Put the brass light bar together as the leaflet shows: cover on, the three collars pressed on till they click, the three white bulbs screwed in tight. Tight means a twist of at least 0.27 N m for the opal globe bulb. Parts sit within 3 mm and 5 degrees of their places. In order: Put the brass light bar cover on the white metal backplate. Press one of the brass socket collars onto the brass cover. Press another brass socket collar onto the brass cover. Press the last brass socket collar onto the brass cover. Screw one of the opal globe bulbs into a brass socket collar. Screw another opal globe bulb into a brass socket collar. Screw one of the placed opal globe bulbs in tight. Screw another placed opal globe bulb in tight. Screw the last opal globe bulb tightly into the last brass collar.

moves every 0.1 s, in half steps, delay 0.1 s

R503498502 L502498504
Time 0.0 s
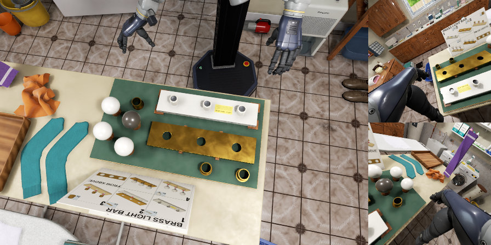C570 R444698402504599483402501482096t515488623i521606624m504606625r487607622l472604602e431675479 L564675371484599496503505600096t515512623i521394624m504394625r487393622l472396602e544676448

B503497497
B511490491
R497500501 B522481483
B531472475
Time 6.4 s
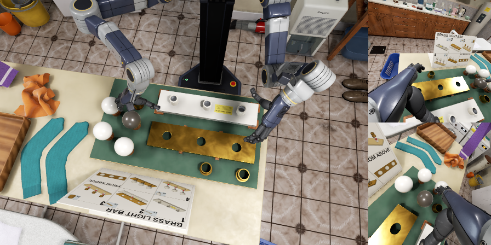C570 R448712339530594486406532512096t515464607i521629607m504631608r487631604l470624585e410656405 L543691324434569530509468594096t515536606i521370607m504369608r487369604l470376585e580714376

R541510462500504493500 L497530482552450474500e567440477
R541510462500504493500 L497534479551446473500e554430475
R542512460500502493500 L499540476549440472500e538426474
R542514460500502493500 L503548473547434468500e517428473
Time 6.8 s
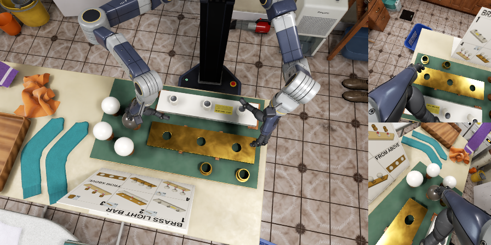C570 R458715329535593486408537515096t515464607i521629607m504631608r487631604l470624585e417659396 L543699320436569532466436569096t515536606i521370607m504369608r487369604l470376585e595701371

R535522468497502493500 L504560472539430465500e503434476
R523536479497502493500 L506572468528428463500e494442480
R511544490499502494500 L508580469509438463500e493458486
R506546499499502497500 L511582476489460465500e493490496
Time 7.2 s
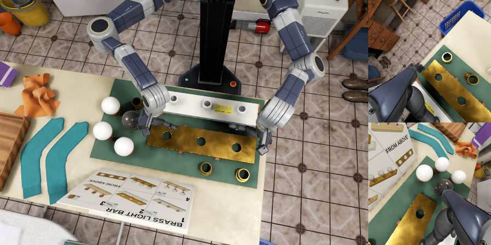C570 R465722323539591485410541516096t515464607i521629607m504631608r487631604l470624585e424663390 L544714312442579519424439521096t515536606i521370607m504369608r487369604l470376585e597687366

R501538503 L510572485481480471500e494512501
R501526503 L506556494481492481500
R501514503 L504534498488498490500
R501506503 L502512501493502496500
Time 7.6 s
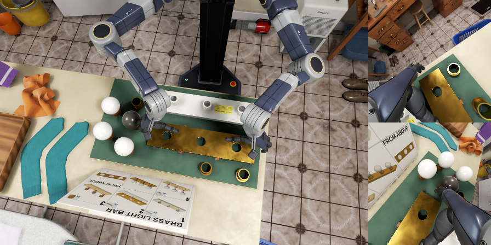C570 R465729322540590485411542516096t515464607i521629607m504631608r487631604l470624585e424668389 L546729308456590501411456515096t515536606i521370607m504369608r487369604l470376585e597688367

L501502503
L501500503500500500500
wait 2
R501498503
R501496506 L500496504
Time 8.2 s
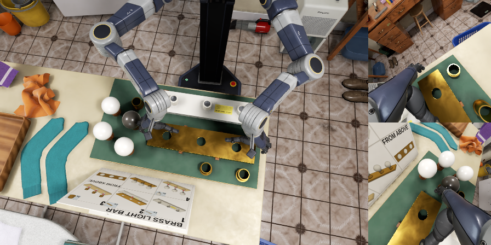C570 R465730322540590485411542516096t515464607i521629607m504631608r487631604l470624585e424668389 L547730307457590500411458516096t515536606i521370607m504369608r487369604l470376585e597689367

hold
R501498503
hold
hold
R499528502 L501528503
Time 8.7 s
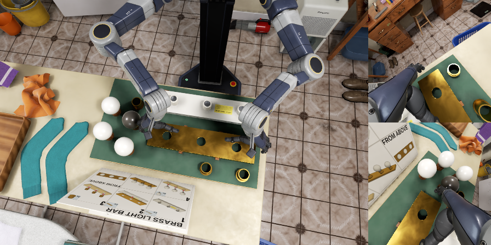C570 R465730323540590484411542516096t515464607i521629607m504631608r487631604l470624585e424668389 L547730308457590500411458516096t515536606i521370607m504369608r487369604l470376585e597689367

R497558501 L498554503
R497564501 L496562502
R499556502e507524497 L499556502
R501544503500500500500 L501544503
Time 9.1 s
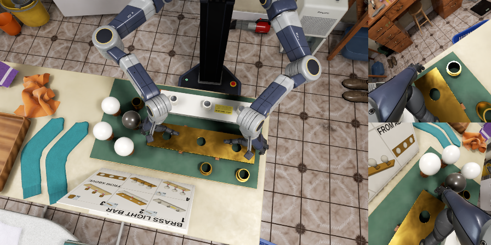C570 R465740322540590485411542516096t515464607i521629607m504631608r487631604l470624585e424674389 L546740308457590500411458516096t515536606i521370607m504369608r487369604l470376585e597694369

R505528503 L500528504
R508512503 L492514505
R512502500 L487504506
R517500499 L482498505e488492492
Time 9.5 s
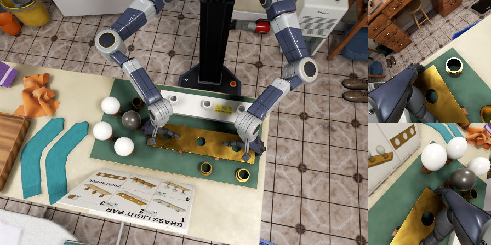C570 R466747322540590485411542516096t515464607i521629607m504631608r487631604l470624585e425677389 L545747308457590500411458516096t515536606i521370607m504369608r487369604l470376585e596697370

R517496499 L485494505
R513478501m500499501 L490478505m500502501
R510458504m500497502 L493458507i500502502
R509442515r500498502 L495442516r500502502
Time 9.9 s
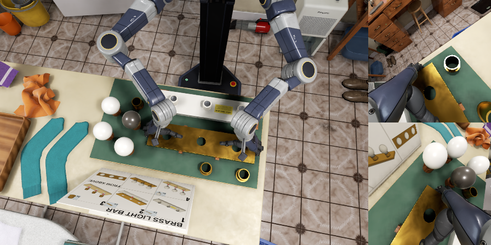C570 R468746322539591485411541517096t515464607i521632605m504633606r487632603l470624585e427677388 L543745308458591500411458516096t515536606i521368605m504367606r487367603l470376585e595696369

R511436528m500495503e486466507 L498436529i500504503m500505503r500503502
R515444543i500496503r500497502 L501444546m500506503e518488502
R518456557m500494503r500497502 L504456557i500505503r501504502e529482507
R520472565i500495503r500496502 L505474567i500505503m500506503e540476509
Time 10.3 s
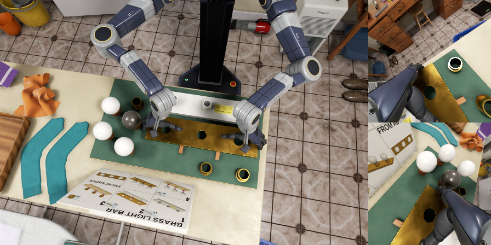C570 R469734327539591485410541517096t515464607i521632605m504633607r487633603l470624585e423670390 L544733314458591499410458516096t515536606i521368605m504367607r487368603l470376585e598693369

R520488570m500493503r500496503 L506488573i500505504m500507504e543478511
R520494572i500494504 L505494574r500504503e542476513
R520496572m500493504 L505498574i499505504m500507504e542468513
R522498573i499494504m500492504 L505498574i499506504m500508504e537464512
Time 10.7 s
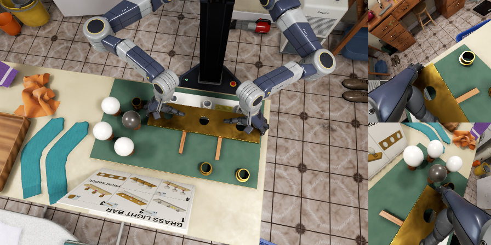C570 R471730342539591485410541517096t515464607i521631606m504632607r487632604l470624585e417668395 L547730328458591499410459516096t515536606i521369606m504368607r488368604l470376585e609688372

R523498572r500496503 L505498577e535460513
R522504569 L505506574e530458512
R521514563i500494505m500492504 L502514568i500506504m500508504r500504503e523478512
R516528541m500491504 L499526547m500509504e511502509
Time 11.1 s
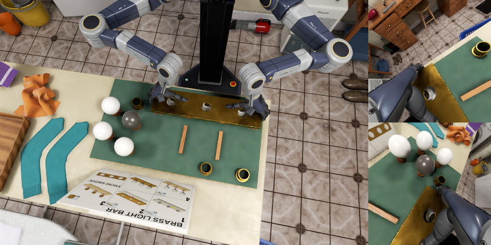C570 R474731357539591485410541517096t515464607i521631606m504632607r487632604l470624585e413669400 L550731344458591499410459516096t515536606i521369606m504368608r488369604l470376585e618680375

R513534520i500493505r501496502 L494536525i500507504e500516504
R512524508e504524498 L492524509i499507504
Ri499493504m500491504 Lr500504502
Rm500491504r500496502 L490500505m499509504
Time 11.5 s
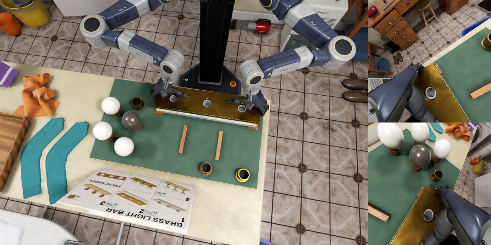C570 R475737363539591485410541517096t515464607i521631607m504632607r488631604l469624585e412673401 L551737349458591499410459516096t515536606i521370607m504368608r488369605l470376585e620681377

Ri499493504m500491504 Lr500504502
Lm500510504
R511500502m500490504 L488502507
R510504504 L488504507500500504500i500507504
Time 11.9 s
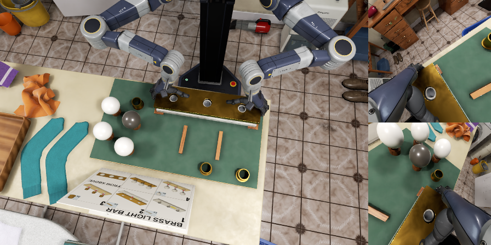C570 R475737363539591485410541517096t515464607i521630607m504631608r488630604l469624585e412673401 L551737349458591499410459516096t515536606i521370607m504369608r487369604l470376585e620681377

R511506502 L488506507
R511508502 L488510507
R512510503 L490510505
R513510501 L490510505
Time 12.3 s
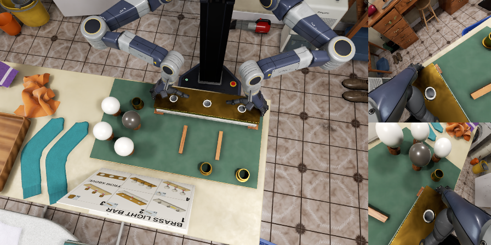C570 R474739363538591485410541517096t515464607i521630607m504631608r488630604l469624584e412674401 L551739350458591499410459516096t515536606i521370607m504369608r487370604l470376584e620682378

Rr500497502 Lr500503502
Rm500490505
Rr500498502
Lm499510504
R511500502498500496500 L490500505
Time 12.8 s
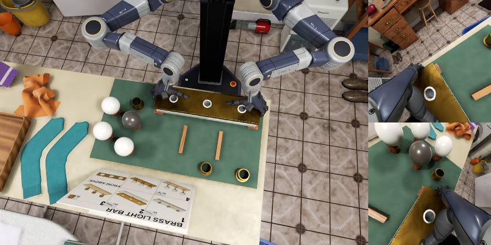C570 R475740363538591485410541517096t515464607i521630607m504631608r488630604l469624584e412675401 L551740350458591499410459516096t515536606i521370607m504369608r488370604l469376584e620683378

R511512502 L488510504
R511524502498500496500 L488522504498500503500r500502502
R512528500 L490528505m500510504
R512526500 L488526507e494510498
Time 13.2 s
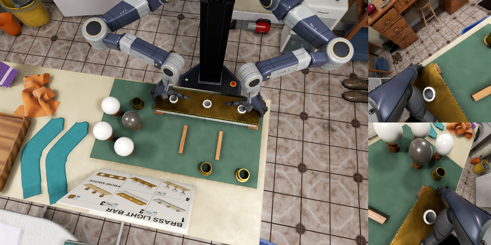C570 R474743363539591484410541517096t515464607i521630607m504631608r488631605l469624584e412676401 L551743349458591498410459516096t515536606i521371607m504370608r487370605l469376584e620684378

R513522501 L490522505
R513516501 L488516504i499506504
R512508503 L490510505
hold
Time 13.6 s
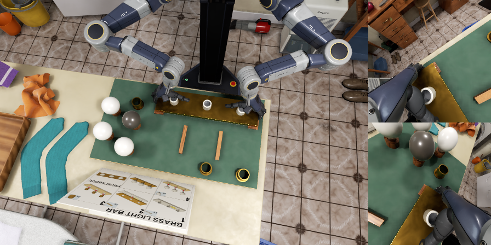C570 R474748363538591484410541517096t515464607i521630607m504631608r488631605l469624584e413679401 L551748349458591498410459516096t515536606i521371607m504370608r487369605l469376584e620686379

hold
R512500500 Lr500502501
R509500501 Li500505504
R503500502e495496504 L495500504
R495500504m500490504r500498501e492494509 L503498502m500509505
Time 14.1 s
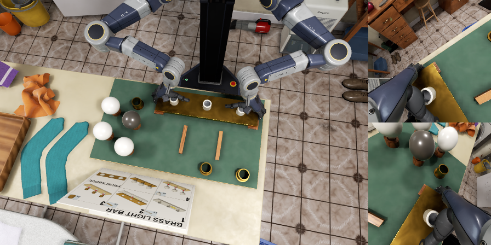C570 R474748363538591484410541517096t515464607i521630607m504630608r488630605l469624584e413679401 L551748349459591498410459516096t515536606i521371607m504370608r487370605l469376584e620686379

R492498505i499495503 L508498503
R493492503i499497501r500501499 L506492502r500499499
R496466502i499499500m500496502r500502499 L504476500i500501500m500504502r500498499
R501440503500494500500i500501499m500498501r500502499 L501458498500500500500i500499499m500502501
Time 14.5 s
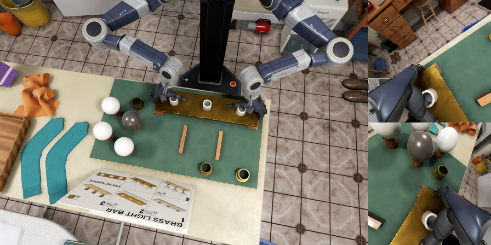C570 R473748364539590484411542516096t515464607i520625610m504624611r488629606l469624584e411678403 L553748349457590498411458517096t515536606i521375610m504375611r488371606l469376584e622686380

R502426501502468504500i501504498m499500500e498448496 L498442492497504498500i500496497m500501500
R498426496508440510500i501505497m500506497 L498438477493510496500i500496497m500497498
R486438496510420514500m500507497 L497454453488518492500i500497498m500494497e489456481
R474452495507412514500 L495474430483524489500m500494497
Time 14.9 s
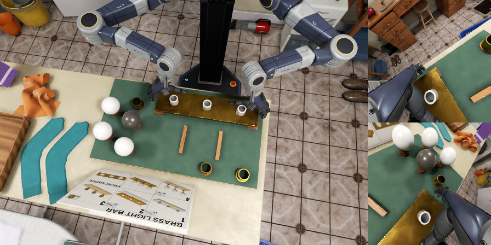C570 R472733364538592496408538495096t515464607i521628608m503624611r488630605l469624584e410668403 L553736347459591498411460521096t515536606i521372608m504376611r487369605l469376584e622680379

R456468498504410517500m500503499e478458538 L494490420481526488500
R444484502503408518500e472464551 L493498417480526490500m500498499
R440492504500408519500e465476566 L495500419479524492500
R440496504495410518500e461484580 L497502420477524492500
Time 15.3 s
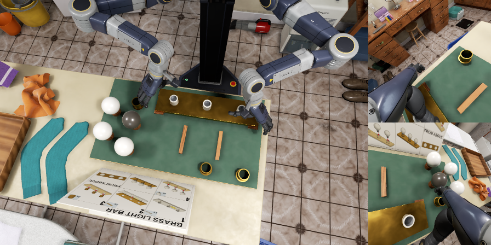C570 R463726364520596521427529438096t515464607i521629607m504630609r488630605l469624584e406659411 L552733329465594493414471542096t515536606i521371607m504370608r487369605l469376584e617674374

R441498507492410516500e465490592 L495502419475524494500
R442500508489410514500e464500608 L498502418477522495500
R444502509487414513500e475504610 L497502422479520496500
R447504509486418510500e486496607 L497504427479520499500
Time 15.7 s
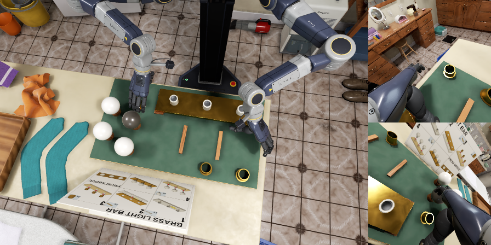C570 R448726365492598520482518403096t515464607i521629607m504630609r488631605l469624584e398656432 L551734310468593484422484561096t515536606i521371607m504370608r488369605l469376584e614673372

R452506508486426507500e495500594 L499506438481518500500
R458508506488436504500e497508579 L500506448484514499500
R462512507489442502500 L501508453486512500500
R471520505489442502500 L501510458487510501500
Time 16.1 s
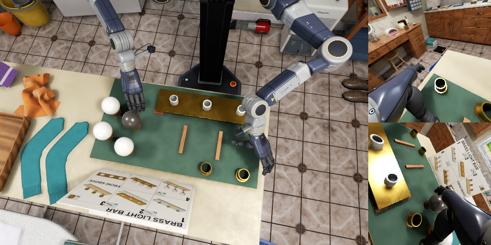C570 R437727365480598501537509407096t515464607i521629607m504630609r488631605l469624584e396656453 L550735295467591476431494573096t515536606i521371607m504370608r488369605l469376584e613674371

R484532506487440501500 L499512464489508502500
R491540506487438499500e504604527 L500514467492508502500
R497544505491450499500e507604514 L501516472494504501500
R501546503494474501500e507564500 L500520481
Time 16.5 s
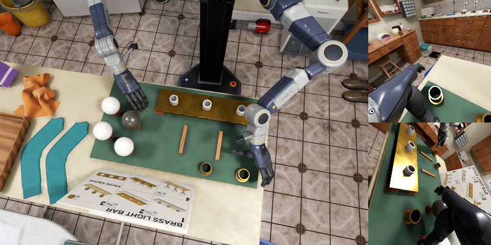C570 R432734365483597483574501432096t515464607i521629607m504630609r488631605l469624584e396672462 L550738286464589472437499578096t515536606i521371607m504370608r488369605l469376584e611678371

R501536503 L499518490
R502514504500498500500 L502508497
hold
R502498501
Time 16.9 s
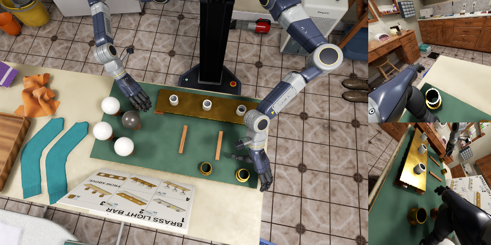C570 R432741366485597479581500442096t515464607i521629607m504630609r488631605l469624584e397681463 L549741283464589471437500578096t515536606i521371607m504370608r488369605l469376584e609680370

hold
Li500501501
Lt500495506i501506507m500504504r500511506l500501501
Lt501487511i502514512m501511509r499550509l501520515
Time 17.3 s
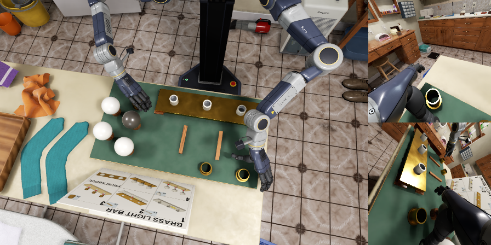C570 R432741365485597479581500442096t515464607i521629607m504630609r488631605l469624584e397681463 L549741283464589471437500578096t515536606i521371607m504370608r488369605l469376584e609680370

Lt498480514i502521514m502518513r501582485l506561517
Lt499481511i502515510m502519513r502575461l509580488
Lt501487506i501510505r503541454l507562460
Li500505502m501508504l503526461
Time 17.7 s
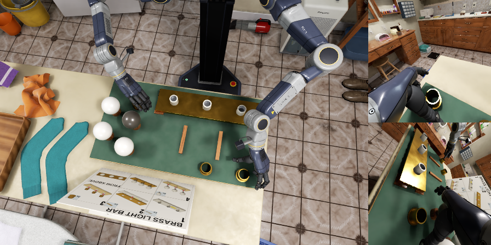C570 R432741365485597479581500442096t515464607i521629607m504630609r488631605l469624584e397681463 L549741283464589471437500578096t514518620i523389622m506386621r488449595l475435602e609680370

Lt501498501r501502490l501504482
Lr500500498
Ri500500501 Lr500500499l501500496
Rt500503503i501496505m501498502r500497502 Lr500500499l500499497
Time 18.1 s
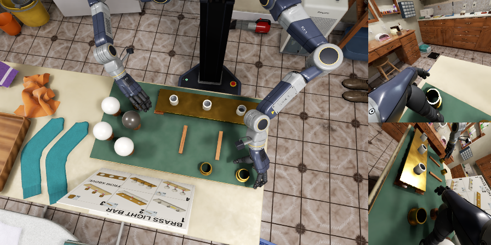C570 R432741365485597479581500442096t515464607i521629607m504630609r488631605l469624584e397681463 L549741283464589471437500578096t515512623i523394624m507394625r490460567l478461563e609680370

Rt503510509i502488511m501492507r499473509l501489511 Li500500501
Rt501518514i502481515m502484513r500428498l504450521 Ll500500499
Rt500520513i502481513m502483513r502418470l508421499
Rt500515508m501483510r503441453l508429464
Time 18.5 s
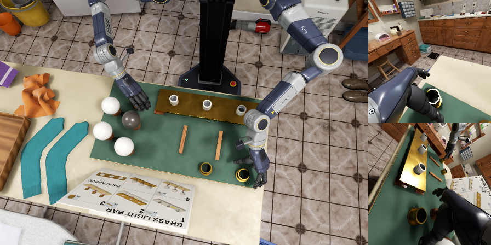C570 R432741365485597479581500442096t517473615i523619617m505623615r487599614l471609599e397681463 L549741283464589471437500578096t515512623i523394624m507394625r490460567l478460560e609680370

Rt499508503
Rl502493472
Rr501499495
R501504503t499510502i500494501m500494500l501501496 L502506504t500495501i500509501m500507500
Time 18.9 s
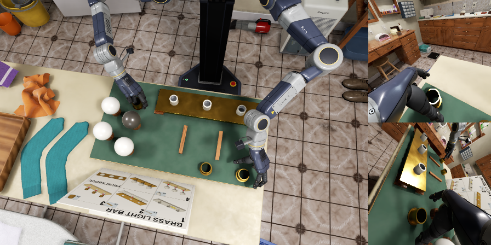C570 R432741365485597479581500442096t516488623i524605625m506606625r490540568l478538563e397681463 L549741283464589471437500578096t515512623i523394624m507394625r490460566l478461560e609680370

R501524503t499517502i500487501m500488500r500500499 L502524504498500499500t500489501i500515501m500513500e494508498
R502542501499500502500m500488500 L502540504t500489501i500514501m500513500e491516499
R500542500t500511500m500488500 L500542504t500487500i500512500m500513500e492524502
R500534500t500509499i500493499m500488500 L501534503t500488500i500512500m500512500e489518498
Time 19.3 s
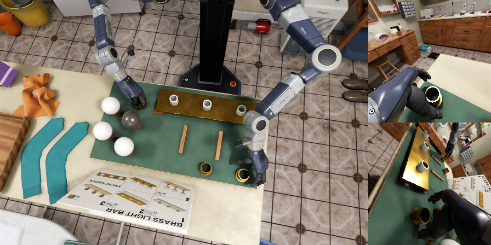C570 R432746365485597479581500442077t515502625i523592627m506596625r490540566l479539560e398684463 L549746283464589470437501578081t515502624i523408625m507405625r490460566l478461560e608682370

R502522501t500510500i500490500m500488500 L501524503t500488500i500511500m500512500e493514500
R502512504t500512500i500489500m500488500 L502512501t500488500i500512500m500512500e494508498
R501504503t500511500i500489500m500488500 L502504501t500489500i500512500m500512500e497506501
Rt500509500i500489500m500488500 Lt500490500i500505500m500511500e497500498
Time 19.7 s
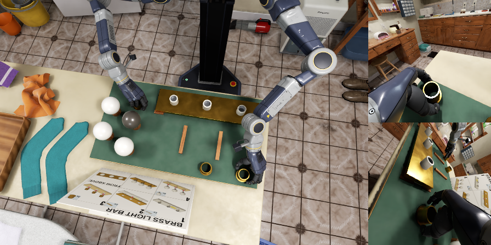C570 R432752365485597479581500442054t515514625i524583626m506582625r490540566l479539560e399687462 L549752283464589470437501578053t515488624i523421626m507420625r490460566l478461560e607685370

Rt500499500i500499500m500499500 Lt500491500i500505500m500505500
Rt501505499i500498499m500498499r500500499l500500499 Lt500501500i500502500m499500500
Rt501514497i499496499m500495498r500500497l500500497 Lt500493499i500506499m500503499r500500498l501500499
R501494503t501519495i499491498m500491497 L501494506t501486497i499509498m500507498r500500497l501500497
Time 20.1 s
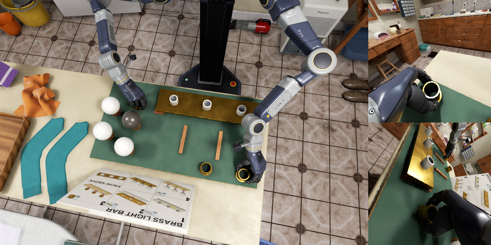C570 R432752365485597479581500442043t515518625i524576626m506575625r490540566l479539559e399687462 L549752283464589470437501578041t515483625i524427626m506427626r490460566l478461560e607685370

R501480503t501517496r500500497 L503476518t501480496i499511497m500509497
R506462502500502500500t501518496i499488498m500488497r500500497l501501498 L503458535500502500500r500500497l501500497
R518448502500508500500l501501498 L505452567500504500500t502479495i499513497m499511497r500500497l501500497
R537446502500514500500i499489498r500500497l501501498e490456489 L505456596500504500500e554480530
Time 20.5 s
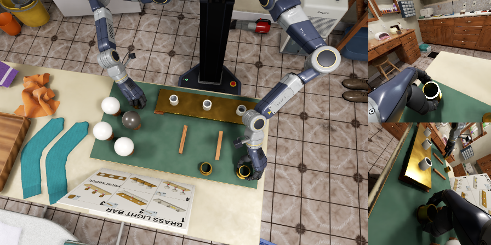C570 R432748365485597479581500441038t515522624i523575625m506574625r490540562l479540556e398685463 L549748287464589471438501578038t515482624i524429625m506428625r490460563l479461557e610683371

R565456502500520500500r500501497l500500498 L504464612500506500500r500500497l500500498e556480536
R589468502500522500500 L504472619500506500500t502479496r500500497l500500498e550486537
R597474500500522500500i499491499m500491498r500501497l500500498 L506476620502506501500e548490540
R596476502500524500500e499526431 L506478620502506501500i498511498r500499498l500499498e542490539
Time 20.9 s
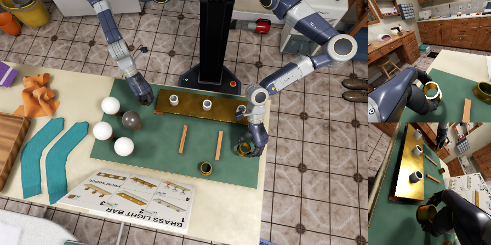C570 R445739365482597482572500431038t515521624i524574625m506573625r490541559l479540554e396676457 L550739310463588471441501581038t515482624i524430625m506429625r490460560l479461554e623679379

R593478500498524499500 L505478622500506500500e538490536
R585480500498522499500i499490498m500490497r500501499l500501498 L503480621500506500500e529496533
R575486501500520500500 L502486608502506501500m500509497r499499499l500499499e525496528
R561496501500516500500 L502496589503506499500
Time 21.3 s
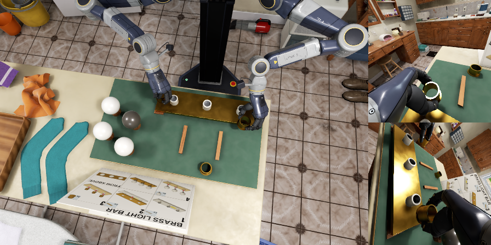C570 R466734365479597485560500420038t515521624i524574625m506573625r490541557l478541552e397683440 L551734337462588473444501583038t515482624i523429626m506429625r490460558l479460552e631677388

R544504502r499501499 L501506565
R527508503500502500500 L499510542r500499499l500499499
R511506502500502500500 L499506521
R502502501
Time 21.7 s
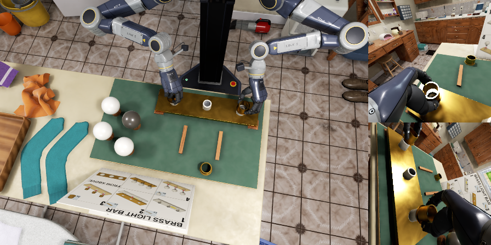C570 R476735366478597486554500416038t515521624i524574625m506573625r490542556l478542551e401689427 L552735351461589474446501584038t515482624i523429626m506429625r490459557l478459551e634680391

Lr500498499
hold
Rt501527492i499487497m500486495r500501500l500500501 Lt503471492i499516496m500513496r500499500
R495504504500500496500t504541484i498479494m500479492r500500501 L500502500t505456483i498523492m500521492r500500501l501501501
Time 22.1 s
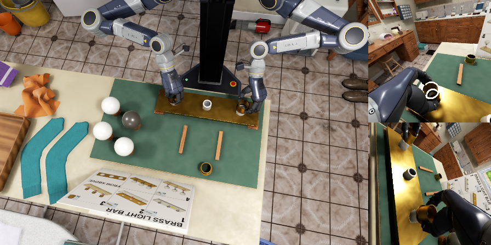C570 R476735365478597486553500415038t515521624i524574625m506573625r490542556l478542551e402689427 L552735352461589475446500584038t515482624i523429626m506429625r490457556l478458551e634680391

R492508505501500491500t505546479i497476492m500476490 L500508500501500498500t506451479i497526491m499523490
R498514503t506547478i497474492m499475490l501500500 L498516503t506450478i496527490m499525489
R501522503r500501499 L498522503r500500499l500499500e498508496
R501530503 L502528501t506451478e498508499
